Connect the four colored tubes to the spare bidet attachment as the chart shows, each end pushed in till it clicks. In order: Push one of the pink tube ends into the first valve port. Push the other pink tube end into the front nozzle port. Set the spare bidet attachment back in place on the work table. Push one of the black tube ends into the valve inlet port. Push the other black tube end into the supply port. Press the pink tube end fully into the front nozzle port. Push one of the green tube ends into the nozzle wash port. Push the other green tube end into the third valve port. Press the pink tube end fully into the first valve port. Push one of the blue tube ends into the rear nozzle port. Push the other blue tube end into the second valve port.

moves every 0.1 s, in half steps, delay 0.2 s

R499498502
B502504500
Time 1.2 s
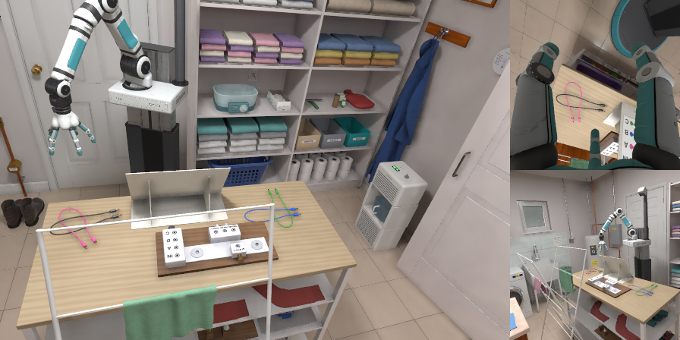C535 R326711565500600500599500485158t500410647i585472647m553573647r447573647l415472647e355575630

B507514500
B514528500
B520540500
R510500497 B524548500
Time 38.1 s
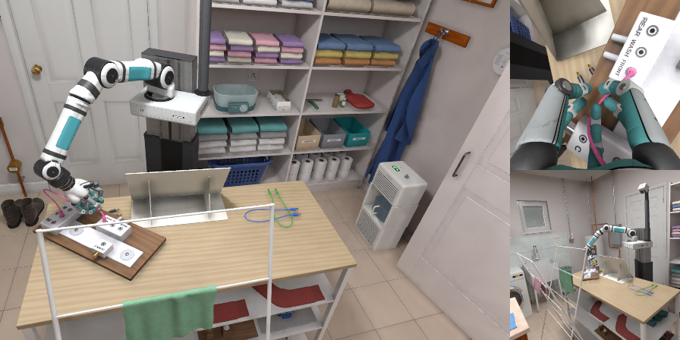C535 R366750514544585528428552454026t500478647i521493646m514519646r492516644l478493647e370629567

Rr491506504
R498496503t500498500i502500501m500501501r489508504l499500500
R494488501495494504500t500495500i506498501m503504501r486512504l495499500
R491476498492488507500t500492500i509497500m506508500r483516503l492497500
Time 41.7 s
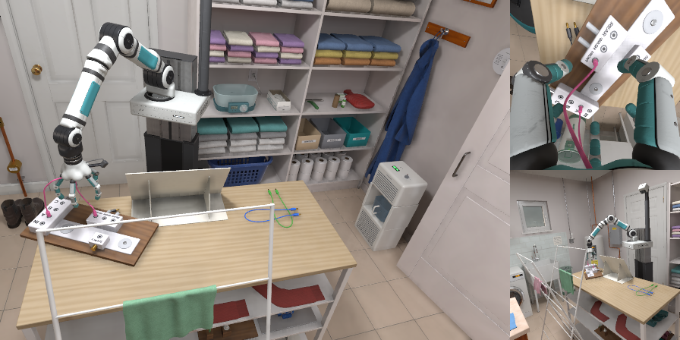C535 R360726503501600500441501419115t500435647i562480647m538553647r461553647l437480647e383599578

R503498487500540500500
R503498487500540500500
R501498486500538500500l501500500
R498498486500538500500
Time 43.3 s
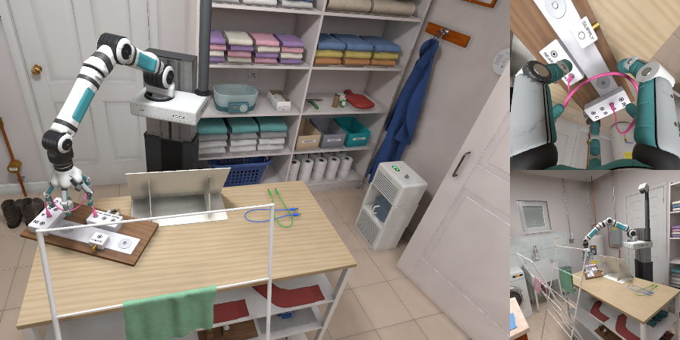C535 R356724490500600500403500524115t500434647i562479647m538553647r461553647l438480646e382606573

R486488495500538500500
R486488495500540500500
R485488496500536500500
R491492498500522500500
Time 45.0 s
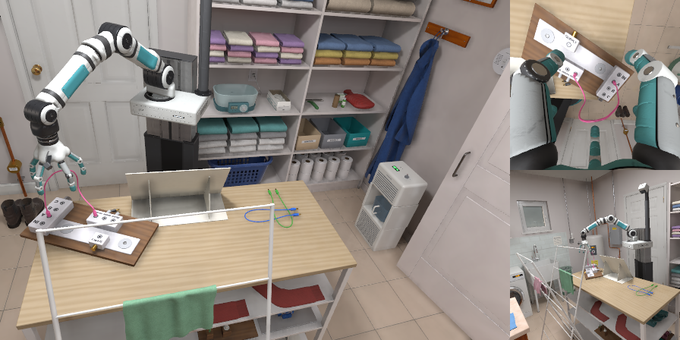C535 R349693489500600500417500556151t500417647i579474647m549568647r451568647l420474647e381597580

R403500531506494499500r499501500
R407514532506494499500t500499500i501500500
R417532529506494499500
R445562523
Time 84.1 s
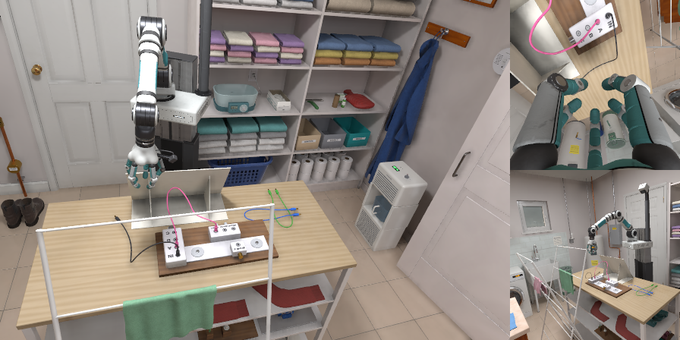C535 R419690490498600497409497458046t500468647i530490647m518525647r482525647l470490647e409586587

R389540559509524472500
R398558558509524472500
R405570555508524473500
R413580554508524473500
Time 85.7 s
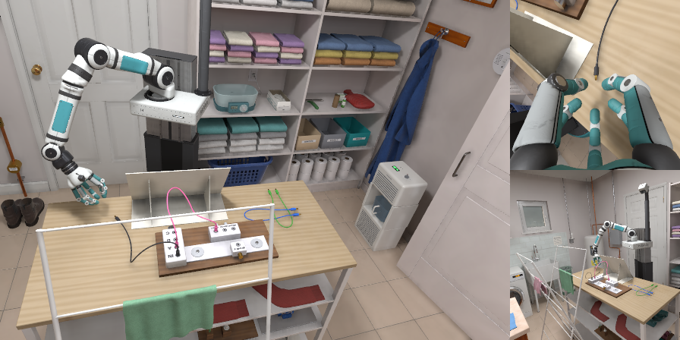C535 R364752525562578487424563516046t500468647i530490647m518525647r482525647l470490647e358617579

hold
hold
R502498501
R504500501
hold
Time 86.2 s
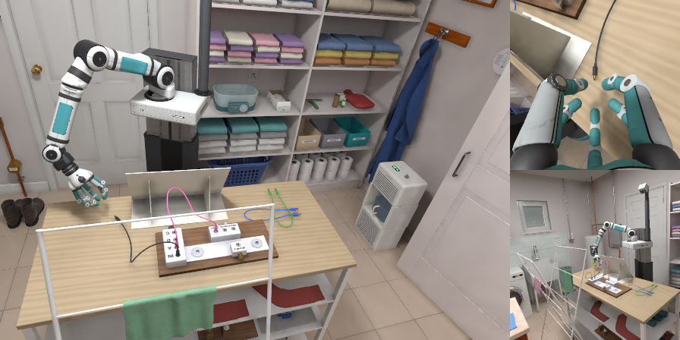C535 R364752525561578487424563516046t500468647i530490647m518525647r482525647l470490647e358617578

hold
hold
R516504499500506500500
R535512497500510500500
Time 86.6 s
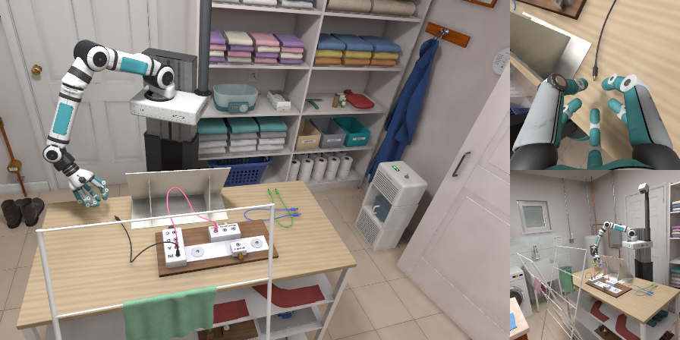C535 R365752525561578487424563516046t500468647i530490647m518525647r482525647l470490647e358617578

R553522493500516500500
R560530488500522500500
R561536486498530499500
R557540485498534499500
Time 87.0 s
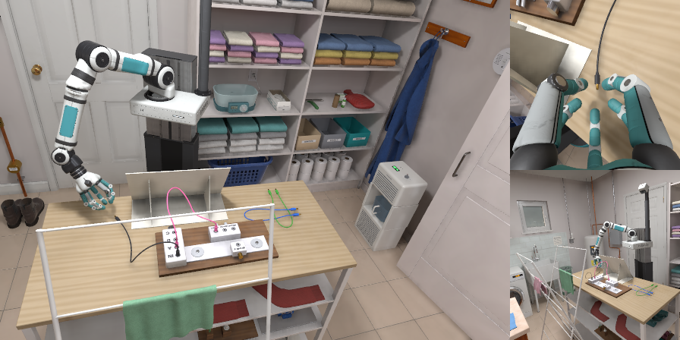C535 R375757523560578480426563525046t500468647i530490647m518525647r482525647l470490647e362617576

R544538489500530500500
R530532490500522500500
R520524490498512499500
R515518494
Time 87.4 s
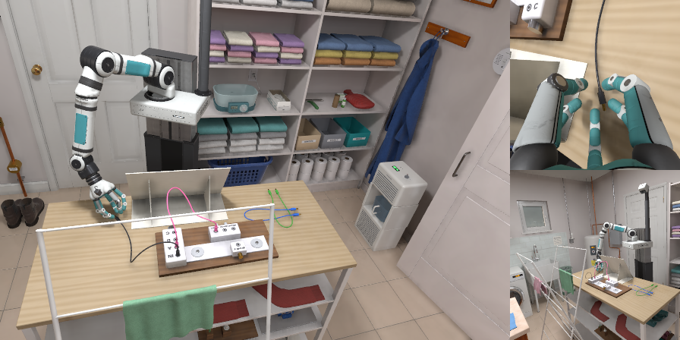C535 R384765519554578468433563540046t500468647i530490647m518525647r482525647l470490647e367621571

R510512497499502502500
R504508498t500503500i498501500m499499500r501499500l502501500
R502504501500500500500t500506500i494502500m497496500r503496500l505502500
R498502503t500509500i491503500m495494500r505494500l508503500
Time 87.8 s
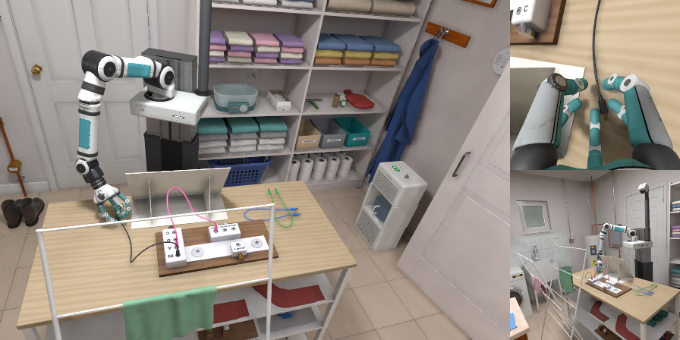C535 R386768518553578467434563541044t500470647i529491647m517524646r482524646l471490647e368623570

R498502503t500511499i490503499m494492500r506492500l510503499
R495502504t500506499i494502499m496494500l506502499
R496502505t500505500i494502500m500500499l505502500
Rt500501500i499501500m499500499l502501500
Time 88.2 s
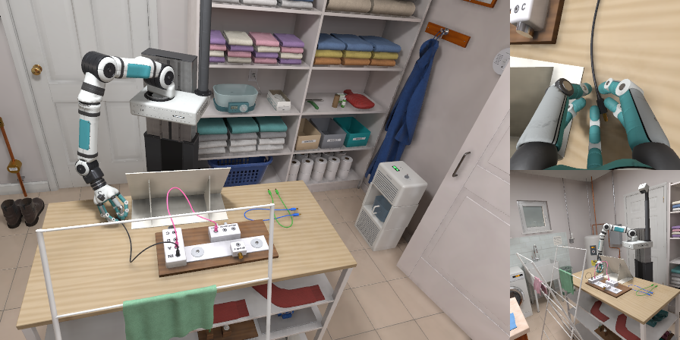C535 R386769518554578467434563541027t500480646i520494646m514517647r486517647l480493646e367624570

R499500502t500503498i496501497m495496497r504496497l504501498
Rt500504497i494502496m493493497r506494496l506502496
hold
Rm494495497
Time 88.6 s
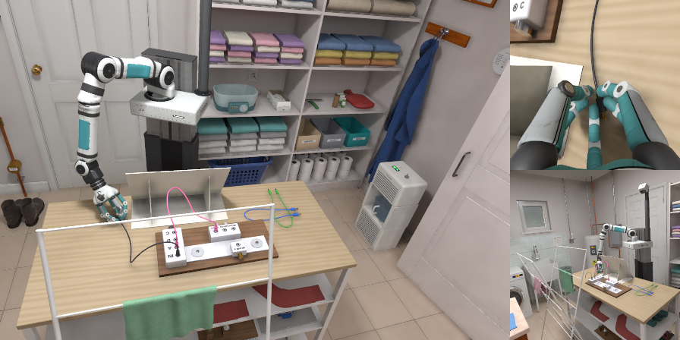C535 R386769518554578467434563541020t500484645i515495644m513514645r487514646l484495645e367625570

R500496503t500501500
R500492503m494498498l501500500
R499484502
R500476503
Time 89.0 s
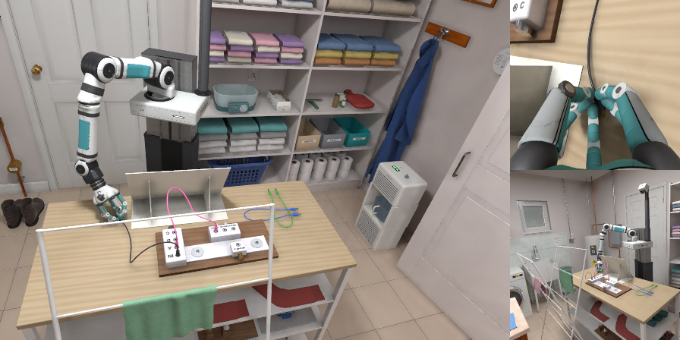C535 R386769518554578467434563541016t500486644i512496643m513511645r487512645l487496643e367624570

R502466501
R504460498
R504462498
R506468499
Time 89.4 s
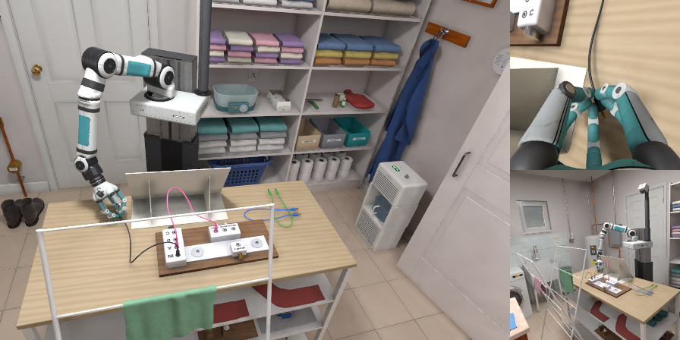C535 R386762518554578467434563541016t500486644i512496643m513511645r487512645l488496643e368618572

R503480500
hold
hold
hold
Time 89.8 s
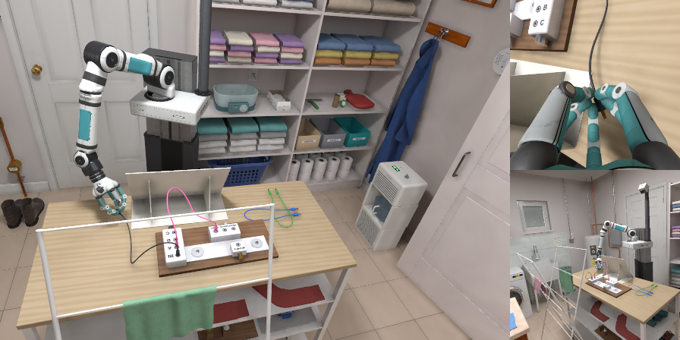C535 R387758518554578467434563541016t500486644i512496643m513511645r487512645l488496643e369615573

hold
R498498496500492503500
R498500486501484506500
R495502461501476508500
R491506440503470510500
R489508423504466511500
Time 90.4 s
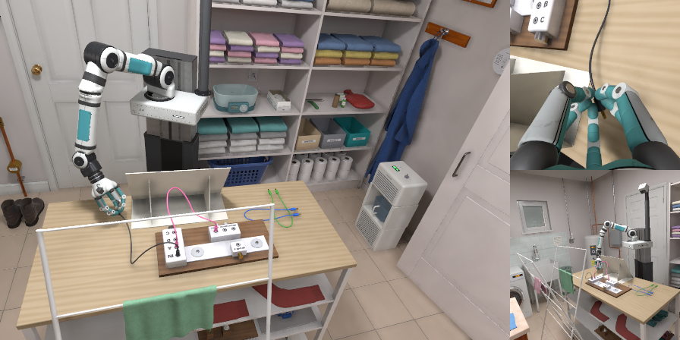C535 R386759515554579471429561536016t500486644i512496643m513511645r487512645l488496643e371617571

R485510415503466512500
R481512413501466511500
R478516417501466511500
R474518429500470510500
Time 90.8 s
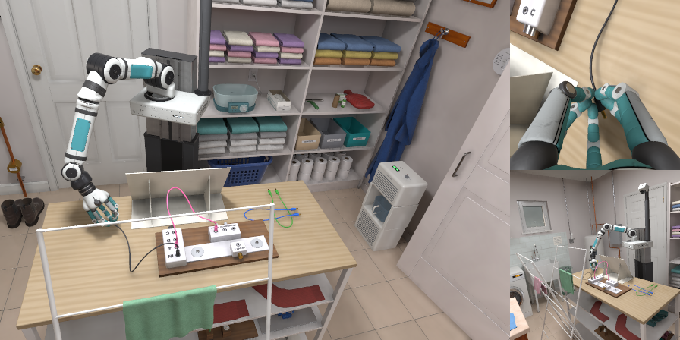C535 R383761496552584489417554515016t500486644i512496643m513511645r487512645l488496643e374630565

R468520443500474510500
R463518456501476508500
R460516474500480507500
R466514489499488504500
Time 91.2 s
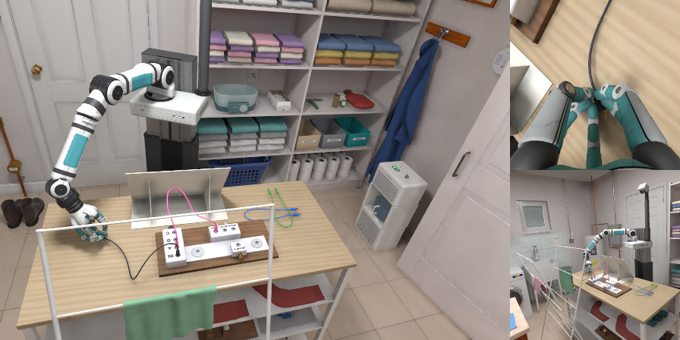C535 R377766485548588500412548500016t500486644i512496643m513511645r487512645l488496643e374651561

R482512497
R497508500
R500502503
R500500503
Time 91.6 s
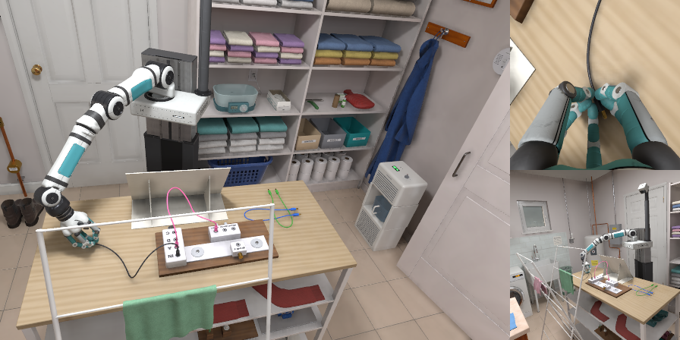C535 R372769482546589504411546493016t500486644i512496643m513511645r487512645l488496643e373660561

hold
hold
hold
hold
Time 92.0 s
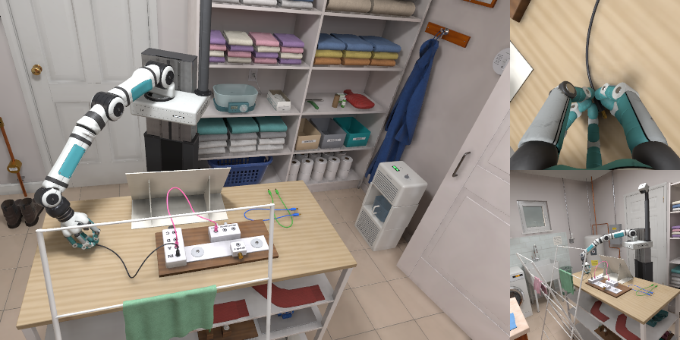C535 R372769482546589503411546493016t500486644i512496643m513511645r487512645l488496643e373660561

hold
Rm495499498
Rt500496501i504499501m498502499r503502499l496499501
Rt500488502i512496503m503509501r498509501l488496503
Rt500484502i517495503m506513501r495513501l484495503
Rt500487501i514495502m505513501r494512501l486496502
hold
Rm502504501l496499501
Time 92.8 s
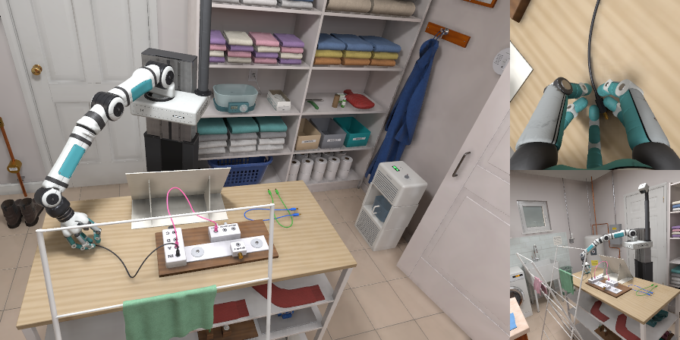C535 R372769482546589503411546493041t500471646i527491646m517522646r484522646l473491646e373660561

Rm501503501
R500498503r498503501
R503498502m501503502r498504502
R505498504
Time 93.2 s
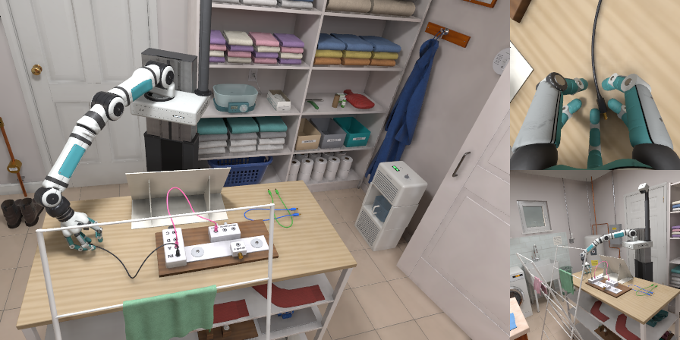C535 R372769482546589503411546493046t500468646i530490646m518524646r482524646l470490647e373660561

R505498504
R506500505m502502501
R508500503
R508498503
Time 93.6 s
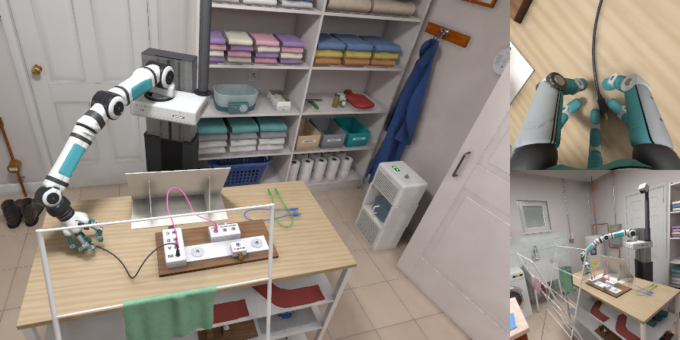C535 R372769482545589503411545493048t500468646i530490646m518526647r482526646l469490647e374658561

R506496502
R503492502
R496484502r499501501
R490476503500498500500t500501501i499501501m499498500r501498500l502500500
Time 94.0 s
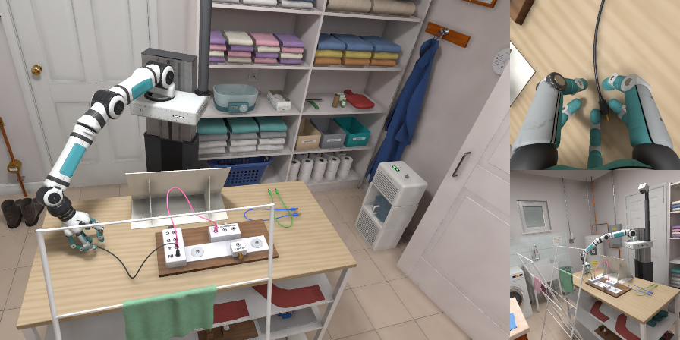C535 R373768482545589503411546493049t500468646i530490646m519527647r481527647l469490647e374657561

R490476503498488503500t500504500i496502500m496495499r504494499l505501500
R494478501494478508500t500505500m496494499r504494499
R500480500491468511500t500505500i495502500m497495500r504495500l505502500
R503480500490458513500t500503499i495501498m497496498r503496498l505502498
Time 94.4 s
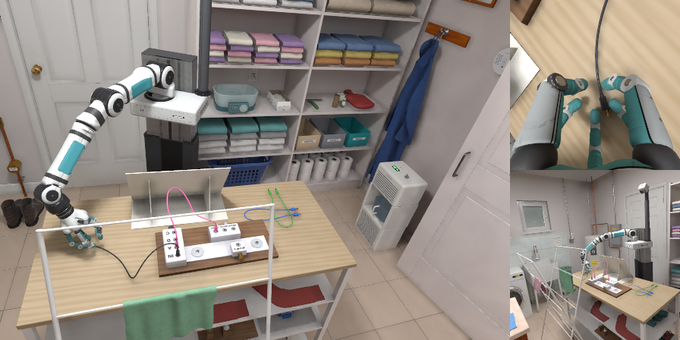C535 R372764482543590505411543485041t500472646i527491647m517523647r483524647l473491647e374654561

R507482500489450514500t500501500i499500500m500499500r501499500l501501500
R508480499491444515500t500503500i498501500m498497500r502497500l503501500
R513482500492442517500t500501500i499500500m499499500r501498500l502501500
R513482500493442515500t500505498i493502497m495494497r504493497l508502497
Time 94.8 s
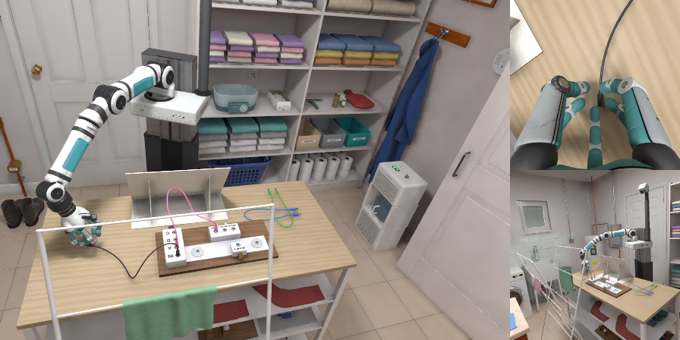C535 R372760481531595511419532452034t500475646i524492646m515520646r486521647l476492646e379650559

R516484499495442514500t500501500i498500500m499499500r500499500l501500500
R516486499497440513500t500501500i499500500m499499500r501498500l502500500
R518486499499440514500t500503499i496501498m497496498r503496498l504502498
R518486499500442513500t500499501i502500501m501501501r500501501l499500501
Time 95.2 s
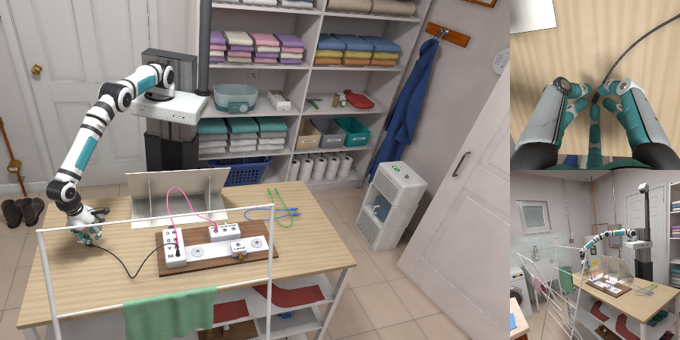C535 R375758481516597516440523423027t500478646i521493645m512517645r488517646l480494645e385647558

R517488501501442511500t500502499i498501499m499498499r502498499l502501499
R519490502503440512500t500498501i503499502m502503502r498503502l496499502
R520490500505440514500t500499501r498503501l497499501
R518490499506442512500
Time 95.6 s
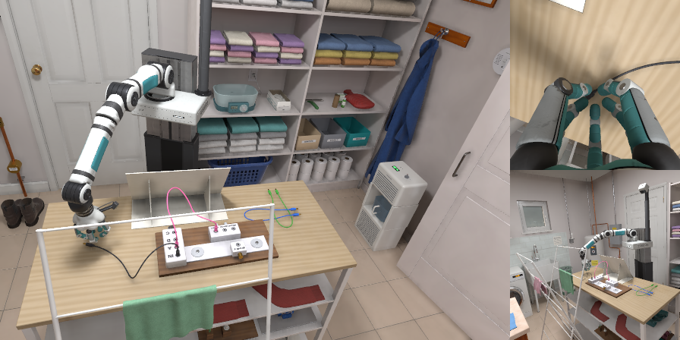C535 R379755481496598520482520404024t500479645i520494645m512516645r489516645l481494645e393645557

R518490499509442512500
R517492501510442513500
R519492502511442511500
R517492501513442513500
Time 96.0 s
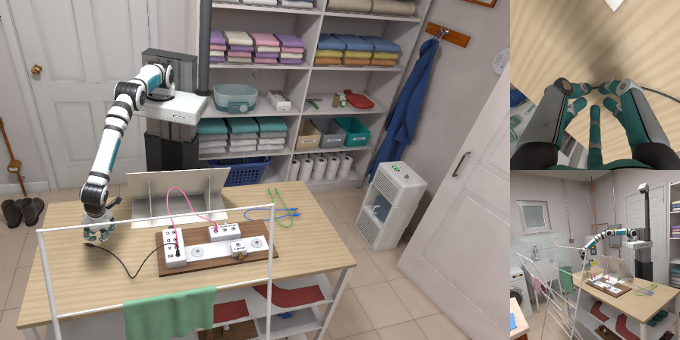C535 R382754480479595521523525406029t500477647i522493646m513518646r487518647l479493646e400644556

R517492501514442511500
R516494502516444512500
R514494501517444513500
R514496501520444513500
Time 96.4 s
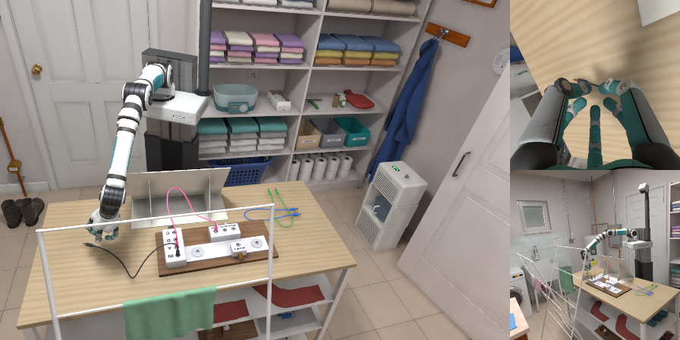C535 R386753479462591518557538427029t500477647i522493646m513518647r487519647l479493646e407643556

R512496501522446514500
R510496503522448514500
R508498503520452513500
R505498504519458512500
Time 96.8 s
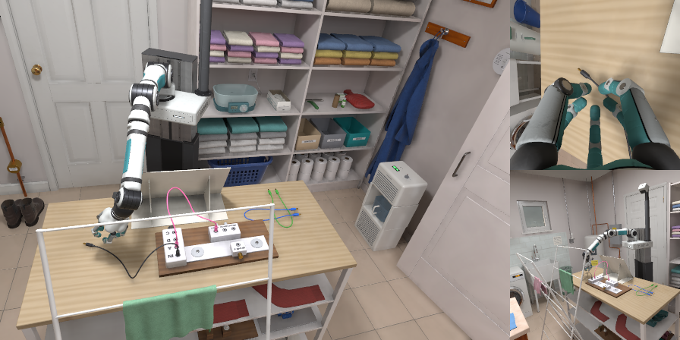C535 R388752479449585514574552457029t500477647i522493646m513518647r487519647l479493646e413644557

R502498501515468509500
R500498503512478507500
R500498503506488505500
R499498504502496501500
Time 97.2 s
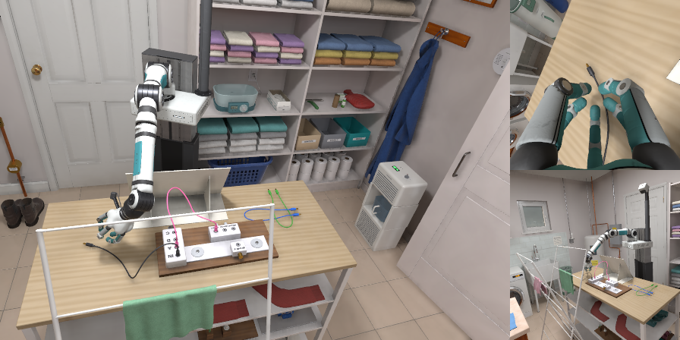C535 R389752479438578509577562488029t500477647i522493646m513518647r487519647l479493646e416644557

R498496503
hold
hold
R499498502
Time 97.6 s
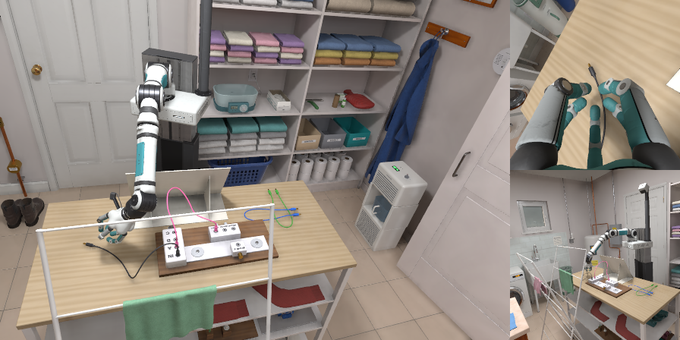C535 R389752479438578508577563490029t500477647i522493646m513518647r487519647l479493646e416644557

R492504501
R480514503500502500500
R465524503500504500500
R455532506500504500500
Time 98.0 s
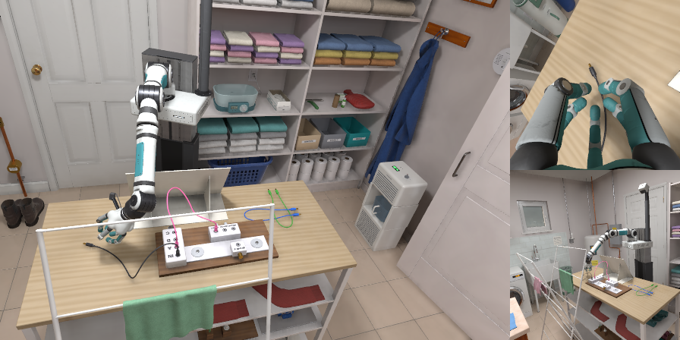C535 R386754479438578509577563489029t500477647i522493646m513518647r487519647l479493646e416646557

R451538505500506500500
R452544506500506500500
R458540506497506500500
R467534507497506500500
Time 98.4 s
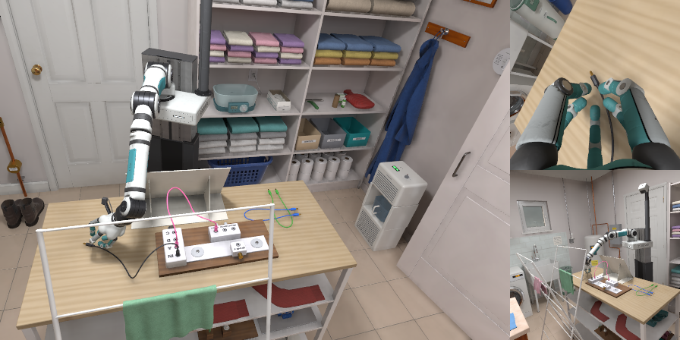C535 R378761479438578512577563487029t500477647i522493646m513518647r487519647l479493646e411654556

R475526506
R480522507
R485514506
R491508505
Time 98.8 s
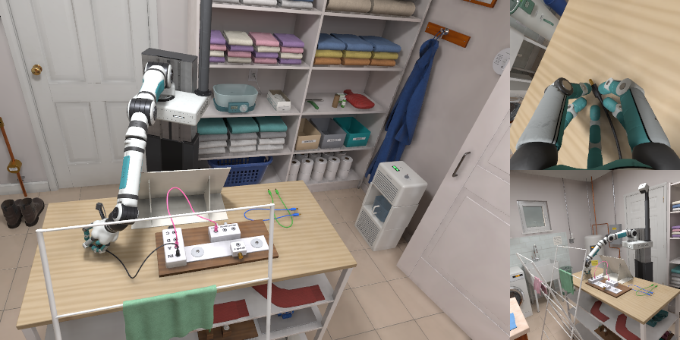C535 R372768480438578513576563484029t500477647i522493646m513518647r487519647l479493646e408660556

R495504504t500504500i497501500m498497500r502497500l503501500
R498504503t500507500i494502500m496495500r504495500l506502500
R500504503t500505500i491503500m498497501r505493501l509503500
R502502501t500505500i495502500m497497501r503497501l505501500
